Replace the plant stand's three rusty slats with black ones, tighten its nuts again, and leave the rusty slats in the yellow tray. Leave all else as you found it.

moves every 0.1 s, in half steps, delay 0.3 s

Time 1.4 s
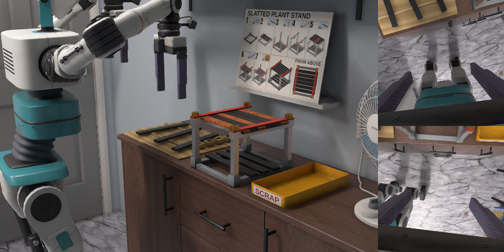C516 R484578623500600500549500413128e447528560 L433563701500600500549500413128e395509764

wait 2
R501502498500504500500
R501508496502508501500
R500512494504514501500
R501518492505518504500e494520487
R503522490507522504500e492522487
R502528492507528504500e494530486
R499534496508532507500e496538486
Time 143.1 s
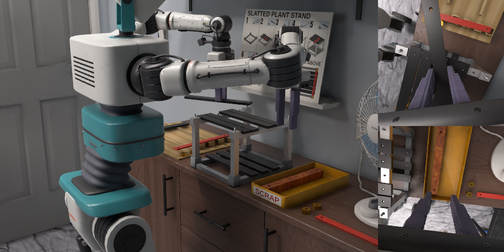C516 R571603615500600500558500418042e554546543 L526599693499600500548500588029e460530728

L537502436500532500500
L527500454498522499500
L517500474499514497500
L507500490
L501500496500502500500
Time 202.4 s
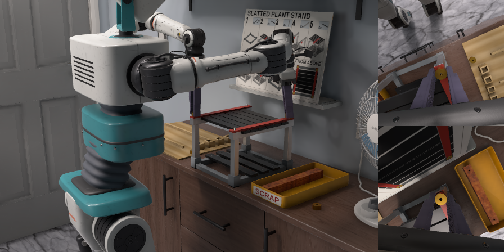C516 R584608667514599509498510400025e553547589 L503609679500600500465500594025e452527732

R500500500514594509497 L500500500500602500500e501514504
R499500502514596509500 L500500500500602500500
R502500501514596509500 L500500500500602500500
R502500501514594509500 L500500500498604499500e501514504
R500500500514594509500 L500500500500604500500
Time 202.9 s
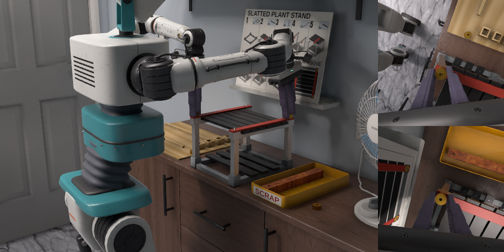C516 R584608667513599509424516437026e553547589 L503609679500600500552500585025e452531733

R500500500512594508500 L501500498500602500500
R500500500512594508500 L501500498500602500500
R500500500512596508500 L500500500500602500500e499510504
R500500500514596509500 L500500500500602500500
R500500500514594509500 L500500500500602500500
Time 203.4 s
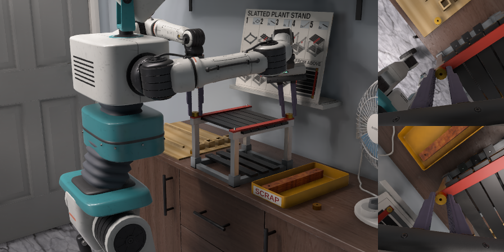C516 R584608667513599509403511523026e553547589 L503609679500600500600500504025e453536734

R500502500512594508500 L500500500500602500500
R500502500512594508500 L500500500500602500500e502508501
R500500500514594509500 L500500500500602500500
R500500500514596509500 L500500500500602500500
R500500500513596511500 L500500500500602500500
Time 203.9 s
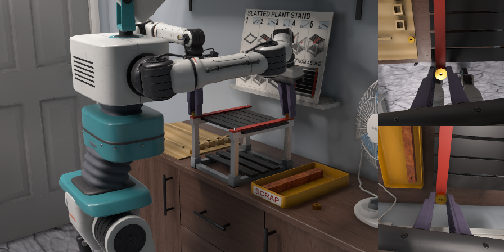C516 R584608667514599509450499587025e553548589 L503609679500600500567500425025e453540735

R500500500514588509509e501494498 L500500500500596500509e502508501
R500500500509558505500 L500500500500564500500
R500500500504518501500 L500500500500520500500
R500500500497464497500 L500500500500466500500
R500500500490420493500 L500500500500422500500
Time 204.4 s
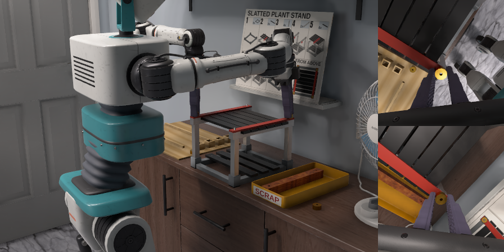C516 R584608667513599509537487592026e553548589 L503609679500600500476500403025e454542736

R500500500486402491500 L500500500500404500500e499484497
R500500500487398489500 L500500500500400500500
R500500500487398489500 L501500498500400500500
R502502501486398491500 L498500499500400500500
R502500501486398491500 L500500500500400500500e499488497
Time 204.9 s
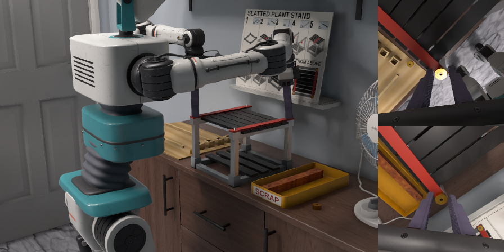C516 R584608667513599509506490599035e553547589 L503609679500600500505500400034e453541736

R500500500487398489500 L500500500500400500500
R500500500487398489500 L500500500500400500500e497482497
R500500500486398491500 L500500500500400500500
R500500500486398491500 L502498501498400499500
R500500500487398489500 L500500500498402499500
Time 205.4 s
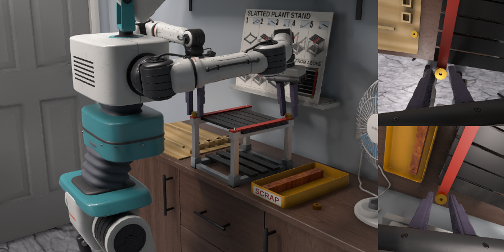C516 R584608667514599509420505560035e553547589 L503609679500600500585500447034e453538735

R500500500487398489500 L500500500500402500500
R500498500486398491500 L500500500500400500500e497480495
R500500500486400491500 L500500500500400500500
R500500500486400491500 L500500500500400500500
R500500500487398489500 L500500500500400500500
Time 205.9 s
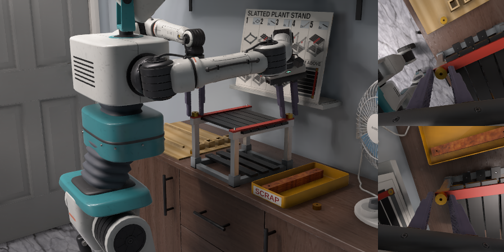C516 R584608667514599510407516467035e553547589 L503609679500600500593500538034e453535734

R500500500487398489500 L500500500500400500500
R500500500486398491500 L500500500500402500500e499478491
R500500500486404491489 L500500500500402500500
R500500500492438493500 L500498500500400500500
R500500500497480497500 L500500500500406500489
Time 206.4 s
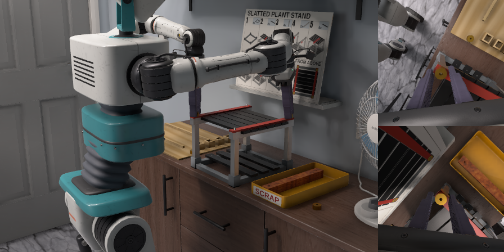C516 R584608667514599510477513404035e553547589 L503609679500600500522500598034e452531733

R500500500503532503500 L500500500500440500500
R500500500510574507500 L500500500500482500500
R499500502514592509500 L500500500500536500500
R500500500514596509497 L500500500500580500500e504510501
R499500502514596509500 L500500500500598500500
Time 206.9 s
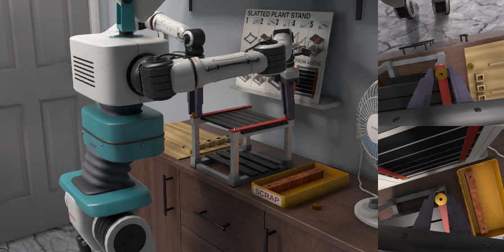C516 R584608667514599509520506402026e553547589 L503609679500600500446500584033e451526732

R499500502514594509500 L500500500500602500500
R500502500514594509500 L500500500500604500500
R500502500514594509490 L500500500500602500490
R500502500514594509500 L500500500500602500490e501510503
R502500501514594509500 L500500500500602500490
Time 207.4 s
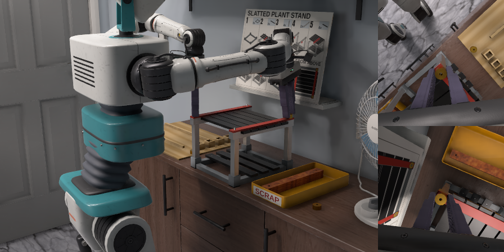C516 R584608667514599509431516430026e553547590 L503609679500600500508500600025e452529733

R502500501514596509500 L500500500500602500500
R502502501512596508500e499494497 L500500500500602500500
R500502500512594508500 L500500500500602500500
R502502501512594508500 L500500500500604500500
R502502501514596509500 L500500500500604500500e499510504
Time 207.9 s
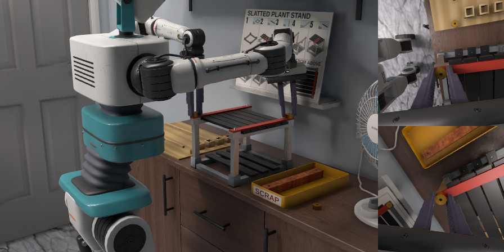C516 R584608667513599510402512513025e553548589 L503609679500600500587500549024e453534734

R502502501514596509500 L500500500500602500500
R500502500512596508500 L500500500500602500500
R500502500514596509500 L500500500500602500500
R500502500514598509500 L500500500500602500500e502508501
R500502500513590511500 L501500498500604500500
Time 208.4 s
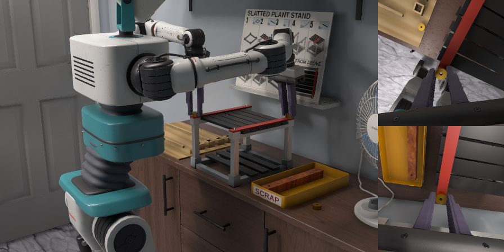C516 R584608667514599509449499586025e553547589 L503609679500600500589500455024e453538735

R502502501508556507500 L501500498500606500500
L501500498500598500500
R500502500502506501500 L500500500500560500500
L503500499500522500500
hold
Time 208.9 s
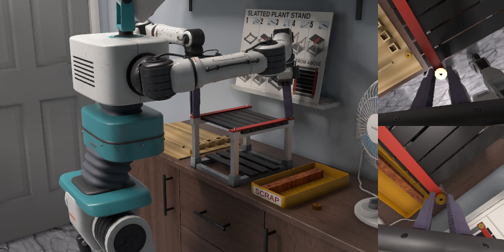C516 R584608667513599509523488597025e553547589 L503609679500600500514500401025e453541736

L501500498500504500500
R500502500502506501500 L500500500500508500500
R500502500506530502500 L500500500500532500500e501496498
R500502500509552505500 L500500500500554500500
R502502501507538504500 L501500498500540500500
